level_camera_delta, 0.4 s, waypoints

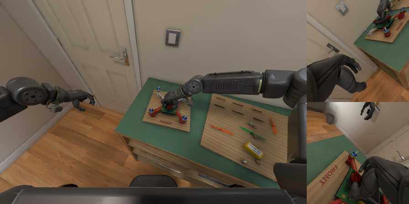R 91 465 356, 2 100 0, -96 2 28, 18, tips 13 18 91, 14 61 91, 5 36 62, -8 34 55, -18 33 49. L -315 389 299, 0 100 0, -50 0 -87, 32, tips 13 -17 104, 20 -62 105, 5 -62 105, -8 -34 55, -18 -32 50. Base. Head 0 50. Camera 561, 0 77 64, 100 0 0

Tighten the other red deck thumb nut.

R498500498500404502501t500500500i500500500m500500500r500500500l501499501 L500500500500500500499t500500500i500500500r500500499l500500499 B500500500
